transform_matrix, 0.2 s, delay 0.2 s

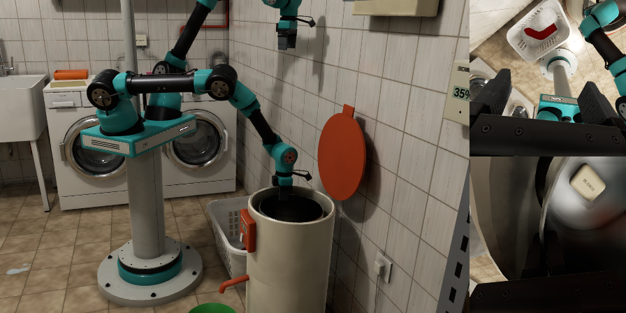R 693 45 580, 1 1 -100, 55 -84 0, 6. L 595 268 1173, 0 0 -100, 0 -100 0, 94. Camera 1198 -1411 1302, -42 84 -34, 89 45 1
right matrix: 0.835 0.549 0.009 0.693 0.549 -0.836 0.006 0.045 0.011 0.000 -1.000 0.580; gripper: 0.006
left matrix: 1.000 0.000 0.000 0.595 0.000 -1.000 -0.001 0.268 0.000 0.001 -1.000 1.173; gripper: 0.094

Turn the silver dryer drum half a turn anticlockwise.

right matrix: 0.610 0.792 0.000 0.664 0.792 -0.610 0.002 0.023 0.002 -0.001 -1.000 0.580; gripper: 0.004
left matrix: 1.000 0.000 0.000 0.595 0.000 -1.000 0.000 0.268 0.000 0.000 -1.000 1.173
